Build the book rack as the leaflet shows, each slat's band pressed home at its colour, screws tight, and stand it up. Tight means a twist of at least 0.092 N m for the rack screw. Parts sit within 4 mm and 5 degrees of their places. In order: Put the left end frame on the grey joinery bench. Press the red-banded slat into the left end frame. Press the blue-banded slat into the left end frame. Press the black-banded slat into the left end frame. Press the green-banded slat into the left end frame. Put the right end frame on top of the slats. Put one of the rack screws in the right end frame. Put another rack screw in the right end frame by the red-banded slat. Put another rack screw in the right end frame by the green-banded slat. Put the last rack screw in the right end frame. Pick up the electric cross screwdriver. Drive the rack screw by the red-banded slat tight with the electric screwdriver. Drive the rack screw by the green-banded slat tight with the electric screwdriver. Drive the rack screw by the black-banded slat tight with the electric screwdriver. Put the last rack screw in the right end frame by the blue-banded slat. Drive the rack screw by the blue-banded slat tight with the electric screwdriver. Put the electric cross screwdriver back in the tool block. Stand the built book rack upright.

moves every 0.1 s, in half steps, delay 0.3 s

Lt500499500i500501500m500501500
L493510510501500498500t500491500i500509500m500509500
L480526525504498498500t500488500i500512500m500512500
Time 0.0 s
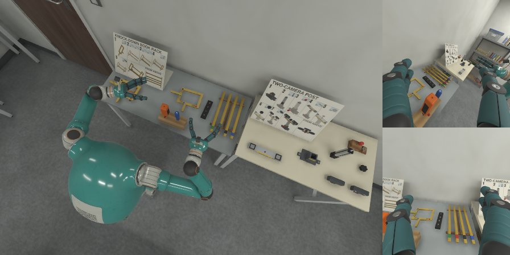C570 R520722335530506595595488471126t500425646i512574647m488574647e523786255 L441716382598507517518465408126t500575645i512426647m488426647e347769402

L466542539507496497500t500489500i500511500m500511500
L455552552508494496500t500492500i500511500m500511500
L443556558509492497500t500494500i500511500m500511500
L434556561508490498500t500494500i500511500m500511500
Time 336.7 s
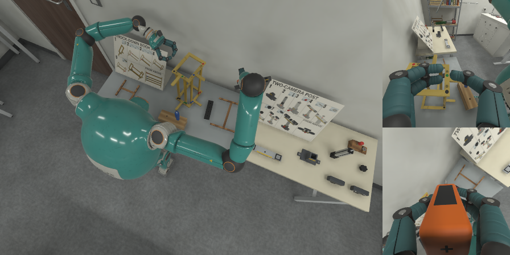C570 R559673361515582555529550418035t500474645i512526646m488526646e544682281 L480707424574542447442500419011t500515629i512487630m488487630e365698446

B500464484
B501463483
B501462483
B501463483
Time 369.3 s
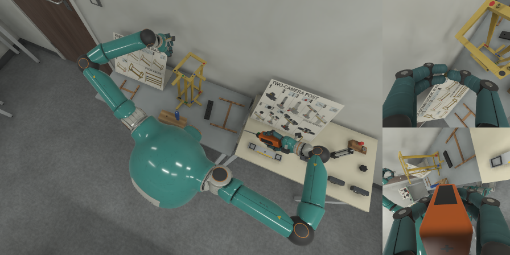C570 R597724318444566549545574451035t500474645i512526646m488526646e596683222 L474714448535578552515550415000t500510630i512494630m488492631e385682391

L523496494514508490500e493530510
L532494493519510486500e491546516
L537494492522514481500e491556516
L541492489525516481500e492550512
L541494489526514479500
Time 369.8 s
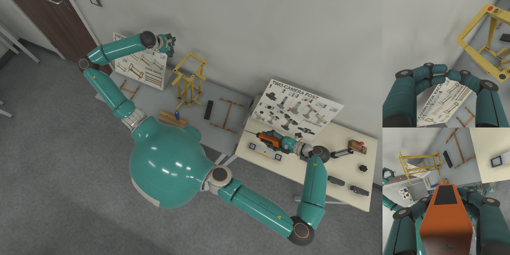C570 R597724318444566549545574450035t500474645i512526646m488526646e596684222 L477713448540574555515554417000t500510630i512494630m488492631e384685392

L546492490526514479500
L546492490526516479500
L550492488526516479500
Re502500501 L551492486526516479500e510544517
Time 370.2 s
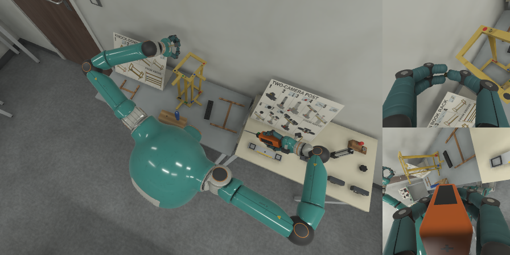C570 R597724318444567549545574450035t500474645i512526646m488526646e596684222 L486711446555556562515566427000t500510630i512494630m488492631e382696395

L553492486527516478500e517564524
R500498500 L556494485524514480500e527574531
L556492485510508492500e549558541
L557488484497502505500e574538551
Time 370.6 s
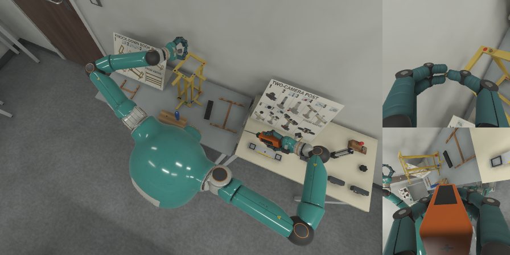C570 R597724318444567549545574450035t500474645i512526646m488526646e596684222 L497709444569534564518578439000t500510630i512494630m488492631e383703397

L557484484489500512500e589528554
L568488479484500516500e618532557
L583486475482498519500e647518558
L595480468481498521500
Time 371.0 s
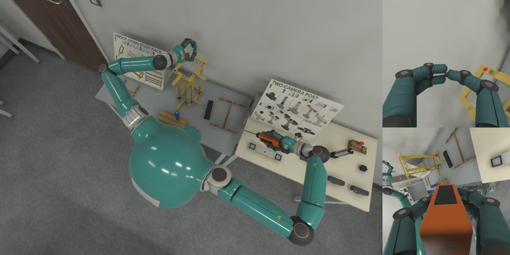C570 R596723318444567549545574450035t500474645i512526646m488526646e596684222 L510707440575524561519581445000t500510630i512494630m488492631e394715406

L600482464478498521500
L594478465481498521500
L588482468482498519500e619444499
L570486475485498514500
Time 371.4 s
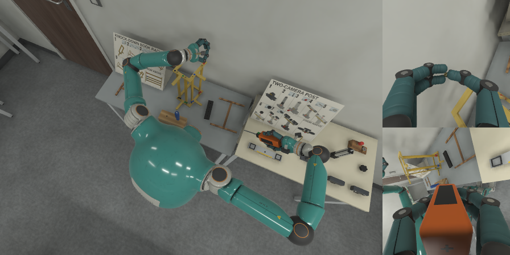C570 R596724318444567549545574450035t500474645i512526646m488526646e596684222 L527704435570542558509575434000t500510630i512494630m488492631e424718418

L553488483489498509500
L534494489493500507500
L513496495
hold
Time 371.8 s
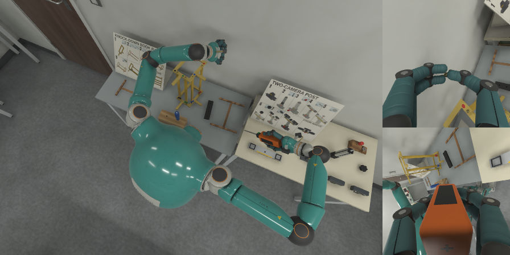C570 R597723318444567549545574451035t500474645i512526646m488526646e596684222 L546701428562559552501565424000t500510630i512494630m488492631e451707419

hold
hold
hold
B500500506
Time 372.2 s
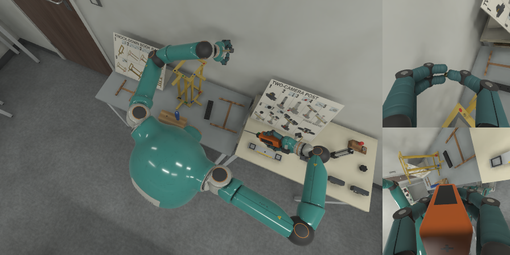C570 R597724318444566549545574450035t500474645i512526646m488526646e596684222 L551700427560563550498563422000t500510630i512494630m488492631e457705418

B500499516
Lt500498499 B499498528
B499497539
B499496549
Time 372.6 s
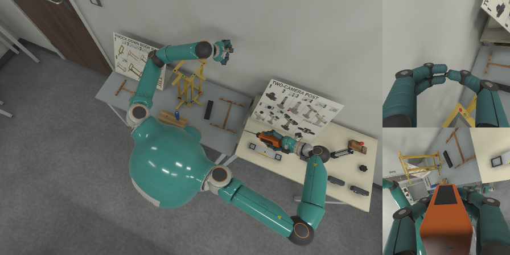C570 R596724318444566549545575451035t500474645i512526646m488526646e596684223 L550700427560563550499563422000t500510630i512494630m488492631e456705418

Lm500504498 B499496557
B499495564
B499495569
B499494574
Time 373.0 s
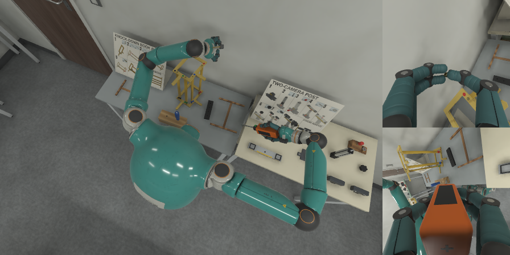C570 R594724330438566542550574456035t500474645i512526646m488526646e604684236 L535700433554562557508563423000t500510630i512494630m488492631e443705414

B498494576
B498494577
L498500499500498500500t500497499 B499495576
Li500501500 B499495572
